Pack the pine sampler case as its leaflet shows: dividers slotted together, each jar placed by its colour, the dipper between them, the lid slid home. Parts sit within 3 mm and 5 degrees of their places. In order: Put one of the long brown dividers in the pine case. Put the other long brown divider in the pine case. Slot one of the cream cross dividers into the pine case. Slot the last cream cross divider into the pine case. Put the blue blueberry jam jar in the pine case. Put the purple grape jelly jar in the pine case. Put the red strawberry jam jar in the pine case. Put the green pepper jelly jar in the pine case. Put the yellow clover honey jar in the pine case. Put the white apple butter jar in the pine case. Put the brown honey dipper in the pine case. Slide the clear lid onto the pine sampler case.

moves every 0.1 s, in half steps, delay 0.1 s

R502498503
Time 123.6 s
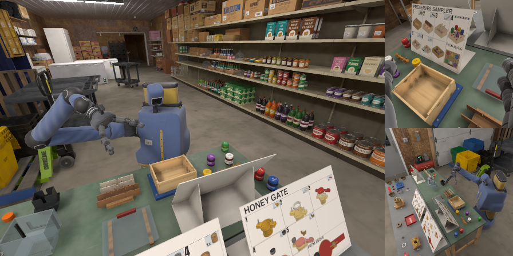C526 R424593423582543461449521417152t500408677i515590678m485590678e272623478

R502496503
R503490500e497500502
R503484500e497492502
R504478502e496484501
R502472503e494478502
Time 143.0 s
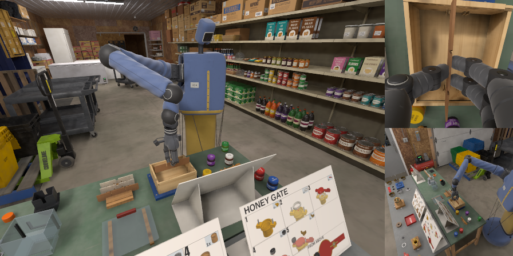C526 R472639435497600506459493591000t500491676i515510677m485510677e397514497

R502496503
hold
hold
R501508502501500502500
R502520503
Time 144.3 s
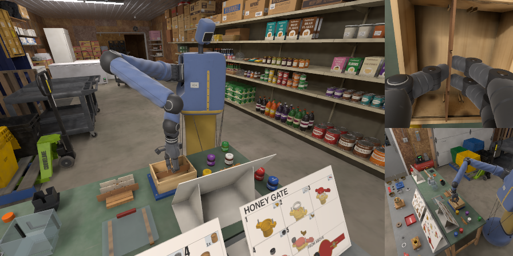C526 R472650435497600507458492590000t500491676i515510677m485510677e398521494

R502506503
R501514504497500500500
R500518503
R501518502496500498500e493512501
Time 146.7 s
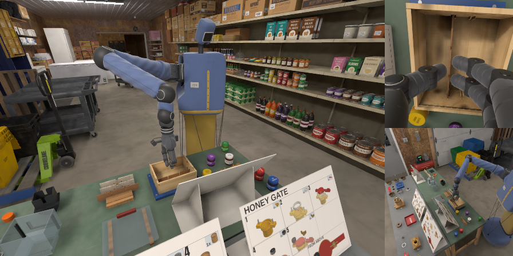C526 R468640434502600494458506591007t500485676i515514678m485514678e387516502

R411496469504500502500
R410506467504500502500e482504512
R410506467504500502500e486506508
R410504467504500502500e487510506
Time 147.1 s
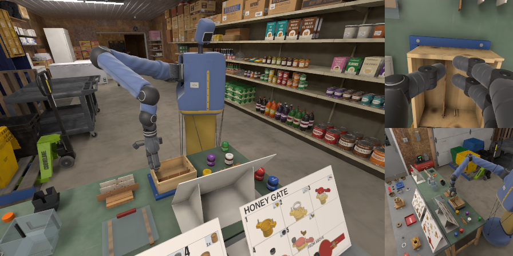C526 R448640426502600498458503591008t500484677i515515678m485515678e381516506

R408506468502500503500
R407506467502500503500
R408508468502502503500
R407506467502502503500
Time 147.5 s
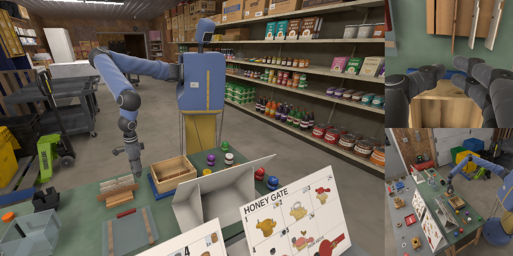C526 R428642418501600501458499591008t500484677i515515678m485515678e378517508

R411506469504500505500
R422514473e513514484
R441522478502500503500
R466528489
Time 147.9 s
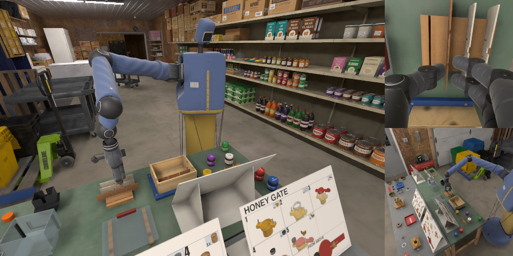C526 R409645411499600504458496591008t500484677i515515678m485515678e378520507

R486526496500500503500
R497514502
hold
R502496503
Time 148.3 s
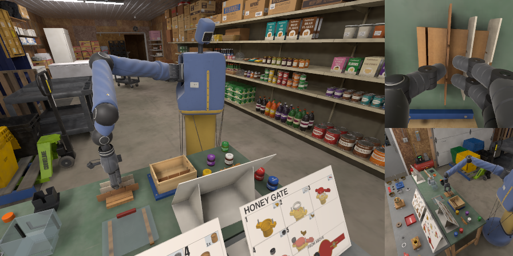C526 R406650410498600505459495591008t500484677i515515678m485515678e379523505

hold
R503500500
R503508500
R503518500
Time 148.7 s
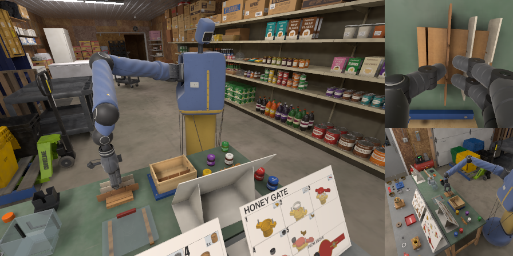C526 R406650410498600505459495591008t500484677i515515678m485515678e379523505

R503528500
R503530500
R503526500
R502518503e501532492
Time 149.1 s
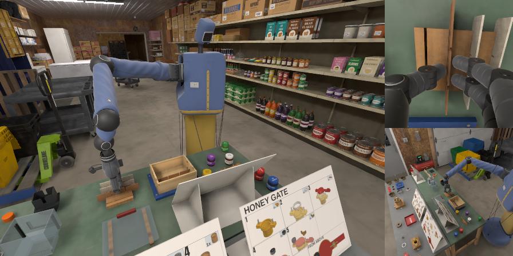C526 R406657410498600505459495591008t500484677i515515678m485515678e379527504

R502510503
hold
hold
hold
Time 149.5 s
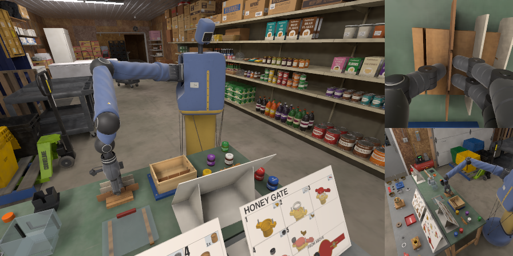C526 R406659410498600505459495591008t500484677i515515678m485515678e379530503

hold
Rt500505500i500495500m500495500
Rt500506500i500494500
Rt500506500m500494500
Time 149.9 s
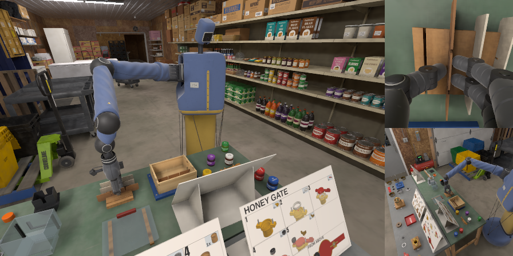C526 R406659410498600505459495591004t500487677i515513678m485513678e379530503

Rt500502499i500499499m500499499
Rt500509495i500493496m500493496
Rt500518490i500486493m500486493
Rt500523487i500482491m500482491
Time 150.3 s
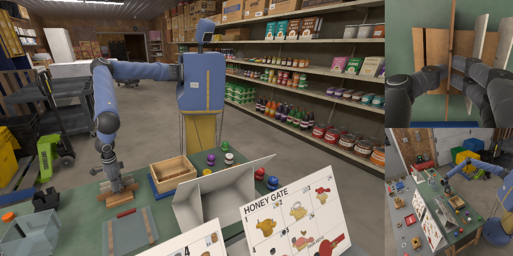C526 R406659410498600505459495591000t500489676i515511678m485511678e379530503

Rt500522488
hold
Rt500521489
R502494503
R502480503
R501466502
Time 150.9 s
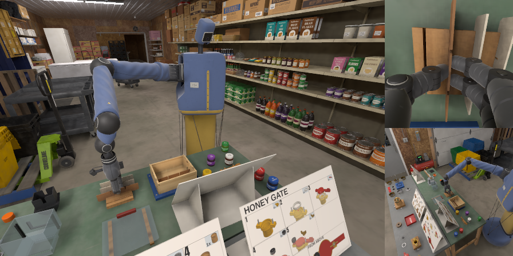C526 R406659410498600505459495591000t500491676i515510677m485510677e379530504

R501448502
R502436503
R512418508
R526408513501500502500
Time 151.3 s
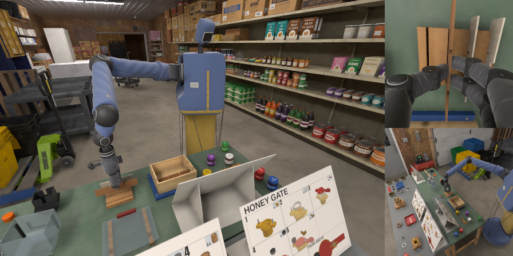C526 R406649410498600504459495591000t500491676i515510677m485510677e378525505

R552422527
R576446541e511468501
R590474549
R595490549503500500500
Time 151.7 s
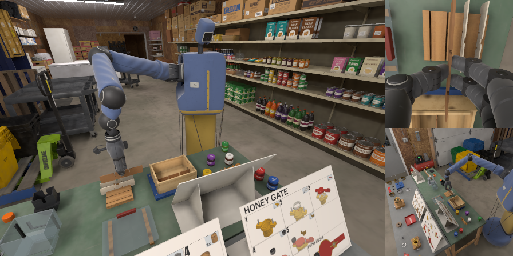C526 R416634415497600504459495591000t500491676i515510677m485510677e378515509

R597500551
R597498551
R598498552e520498487
R596498554
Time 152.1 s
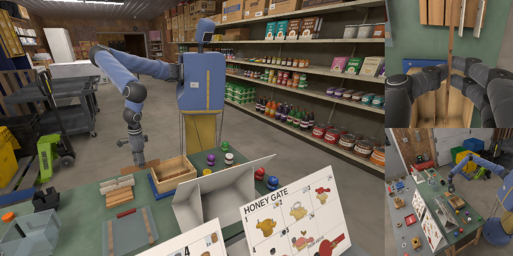C526 R436633426497600505459494591000t500491676i515510677m485510677e380514508

R598498552
R595498549e537486479
R589504547503500500500e545472479
R576508541e541484480
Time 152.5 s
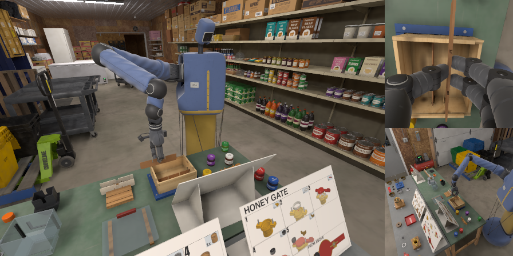C526 R457633437497600505459494591000t500491676i515510677m485510677e386511504

R551518529
R522522511
R507516505
hold
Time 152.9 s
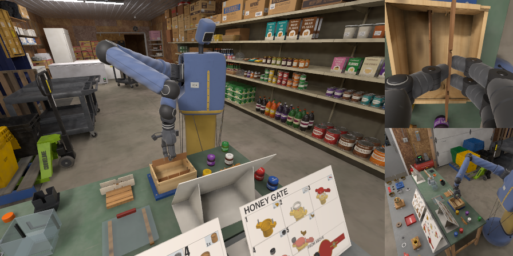C526 R468637443496600506459493591000t500491676i515510677m485510677e392510501

hold
R504508502499500498500
R506522501498498497500
R504534499
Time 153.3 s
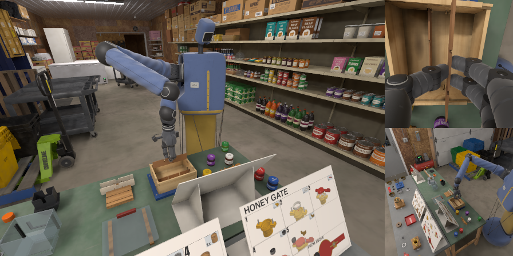C526 R468639444497600506459493591000t500491676i515510677m485510677e391511501

R503540500
R502540503
R502532503
R502516503
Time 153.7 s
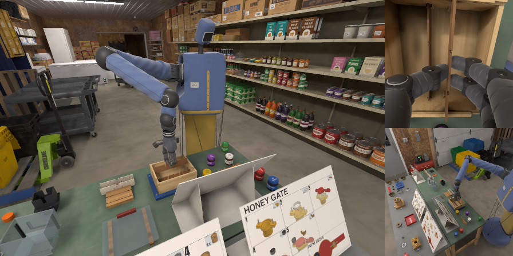C526 R468648443498600506458494590000t500491676i515510677m485510677e391517499

hold
R501496502
hold
hold
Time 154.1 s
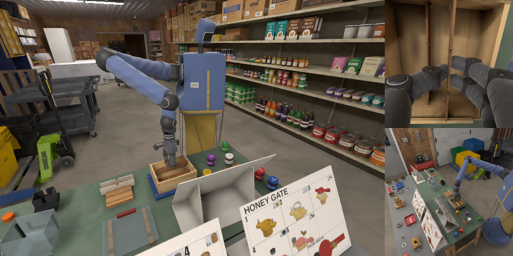C526 R468650443498600505458494591000t500491676i515510677m485510677e391518499

hold
R501504502e503502498
R501510502
R502516503
R502520503
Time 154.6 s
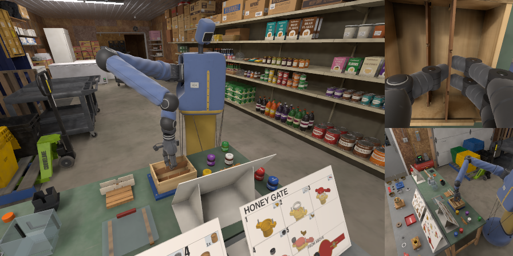C526 R468651443498600505458494591000t500491676i515510677m485510677e392518498

R501526502496500498500
R501526502
R501524504496500498500
R502516503
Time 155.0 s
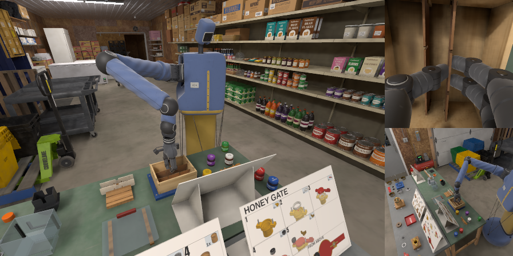C526 R468657443499600504458496591000t500491676i515510677m485510677e391522498

R501508502
hold
hold
R501498502t500516492i500487494m500487494
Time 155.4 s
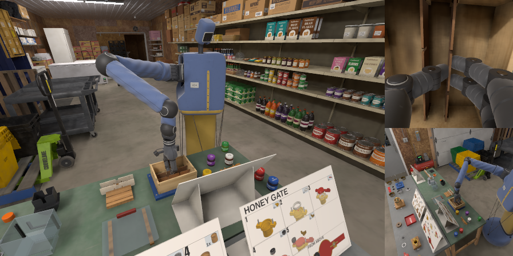C526 R468660444499600503458497591000t500491676i515510677m485510677e390524498

Rt500505497i500495498m500495498
Rt500499500i500501500m500501500
Rt500498500i500502500m500502500
Rt500498500i500503500m500503500
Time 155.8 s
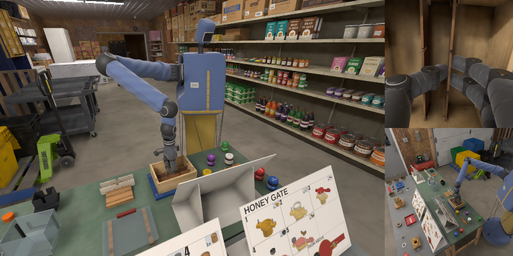C526 R468660444499600503458497591000t500489676i515511677m485511677e390524498

hold
hold
R502496503t500499500
R502494503t500498500
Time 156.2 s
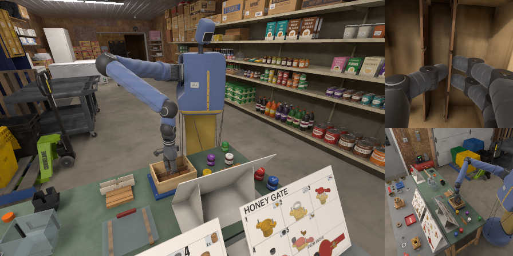C526 R468660444499600503458497591004t500487676i515513677m485513677e390524498

R503488500t500497501
R503480500i500501501m500501501
R502466503
R502450503e501472507
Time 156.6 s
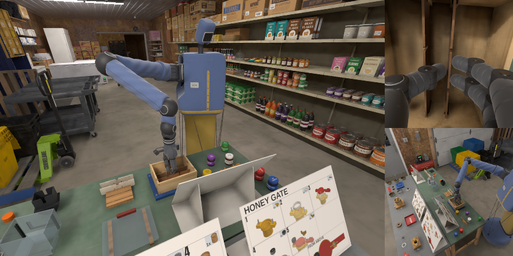C526 R469657443499600503458497591007t500485677i515514678m485514678e390523498

R501428502e500458513
R496416501501500502500
R468430495
R438454486
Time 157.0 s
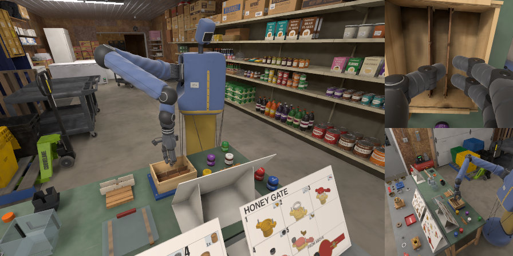C526 R467642443499600502458497591008t500484677i515515678m485514678e389514501

R413480480
R403496478e458506528
R403506480e464504526
R406504478
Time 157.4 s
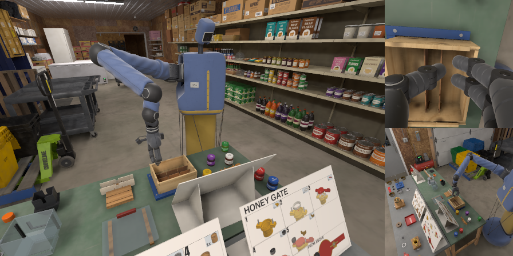C526 R448639438499600503458497591008t500484677i515515678m485514678e380512508

R403502478
R404502479501502502500
R400504480
R403504478e478512515
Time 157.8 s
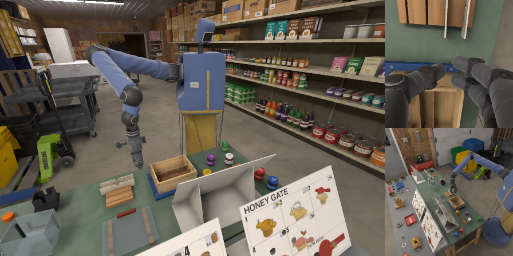C526 R426641433499600504458496591008t500484677i515515678m485514678e372514514

R403504478e481508515
R404502479e483512511
R401502479e485512510
R404506479
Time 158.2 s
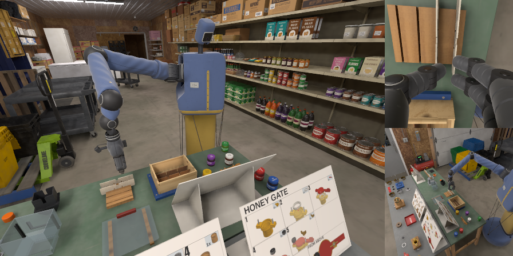C526 R405642427499600504458496591008t500484677i515515678m485514678e366515518

R417514482
R432522485500500503500e488548494
R463526492e491548492
R486528498
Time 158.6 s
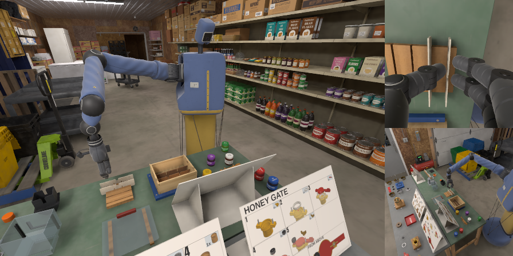C526 R387646423499600505458495591008t500484677i515515678m485514678e363520519

R500514500
hold
hold
R501508502
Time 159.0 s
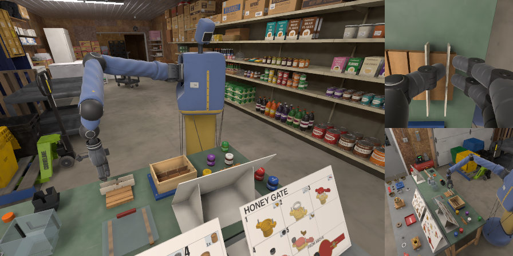C526 R387650423498600505458495591008t500484677i515515678m485514678e363524519

R500520503
R500530503
R501532502498500501500
R502528503
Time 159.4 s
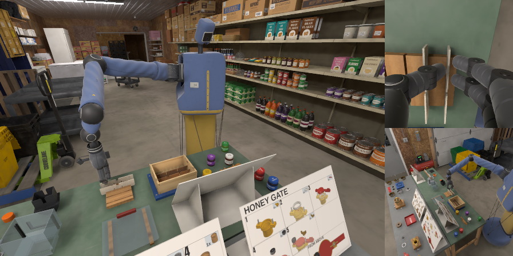C526 R386655423498600504458495591008t500484677i515515678m485514678e363526518

R502520503
hold
R501500502
hold
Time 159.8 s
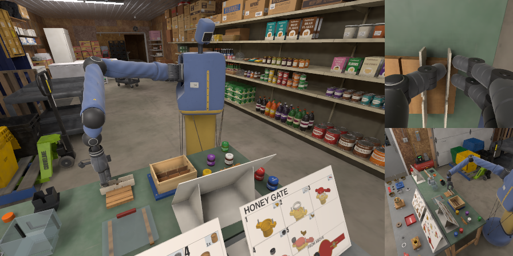C526 R386659423498600504458496591008t500484677i515515678m485514678e363529517

hold
Rt500505500i500494500m500495500
hold
Rt500505500i500494500m500494500
Rt500501499i500498499m500499499
Rt500509495i500493496m500493496
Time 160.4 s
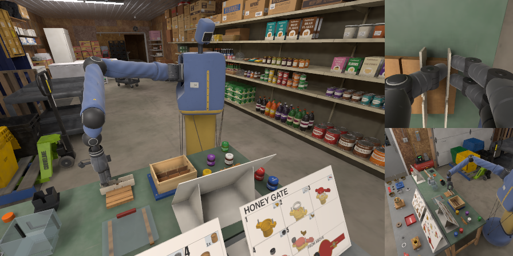C526 R386659423498600504458496591000t500488677i515510679m485511679e362529517

Rt500518490i500486493m500487493
Rt500523488i500482492m500483492
Ri500483492
hold
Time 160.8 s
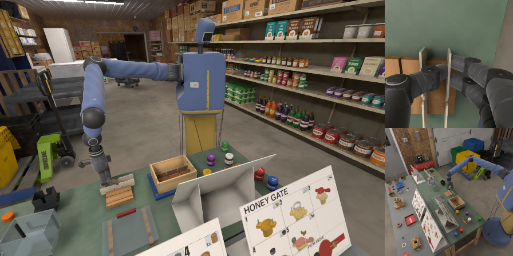C526 R386659423498600504458496591000t500490675i515509678m485509677e362529517

Ri500483492
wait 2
R502488503
R502474503
R501458502500494500500
R501446502500488500500
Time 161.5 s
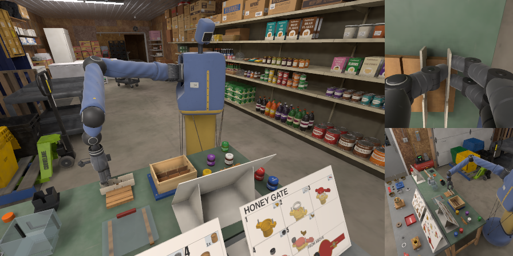C526 R386657423498600504458496591000t500490675i515509678m485509677e362528518

R504434502501478502500
R511424504501470502500e514456502
R522424503500466500500e517454499
R537434504501464502500
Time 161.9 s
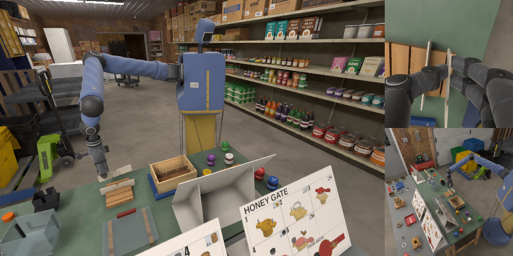C526 R387644423497600503445496583000t500490675i515509678m485509677e363520520

R553452506501464502500
R569470506501464502500
R580482508501464502500
R593490508502464499500
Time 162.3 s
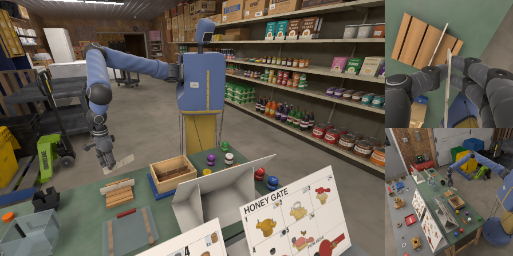C526 R397634424495600502425495565000t500490675i515509678m485509677e366512520

R597496510502464499500e536488471
R598498511500462500500e540484470
R597496510500464500500
R596496508500464500500
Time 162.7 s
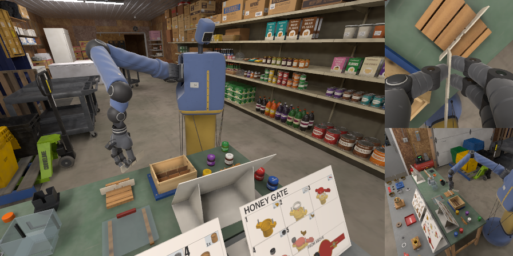C526 R418633426494600501409494542000t500490675i515509678m485509677e374507515

R597496510500464500500
R599498508500464500500
R597498510500464500500
R597498510502464499500e553490468
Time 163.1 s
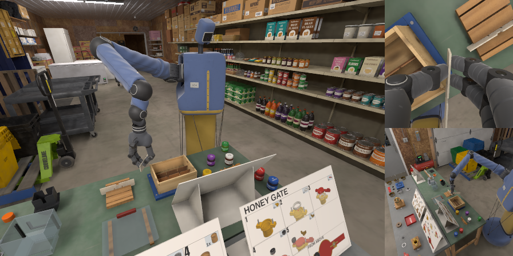C526 R438633427493600499401493516000t500490675i515509678m485509677e383505509

R599496508502464499500
R597496510500464500500
R598498511500462500500
R597498510500464500500
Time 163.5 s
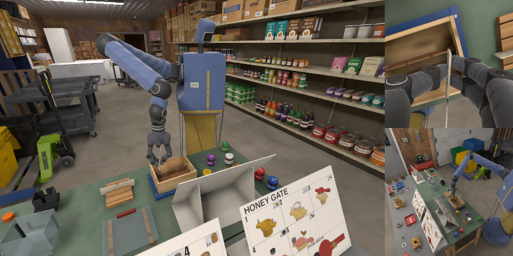C526 R459633429493600498401493488000t500490675i515509678m485509677e395502503

R590500507500466500500
R577504507500468500500e554498475
R559512507500476500500e542502479
R532520505
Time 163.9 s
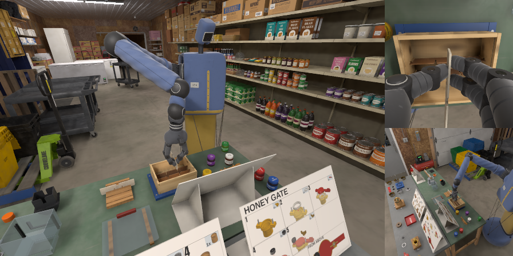C526 R478634431493600497407492463000t500490675i515509678m485509677e408500497

R512520503
R504510502
hold
hold
